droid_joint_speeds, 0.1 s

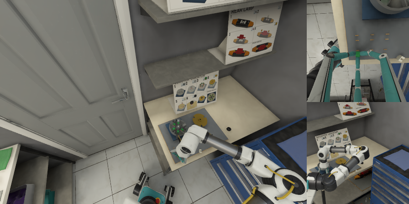R joints 116 39 -102 122 -80 82 -22, 401 -72 42, 0 0 -100, 21 -98 0, 12, tips 0 -13 199, 11 7 199, -10 5 198. Torso joints 228. Base. Camera 185 22 919, 53 23 -82, 39 -92 0

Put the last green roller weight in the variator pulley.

[0.19, 0.01, 0.26, -0.23, 0.26, 0.26, -0.69, 1.00, 0.000, 0.000, 0.000, 0.000, 0.000, 0.000, 0.000, 0.000, 0.000, 0.001, 0.000, 0.000, 0.00]
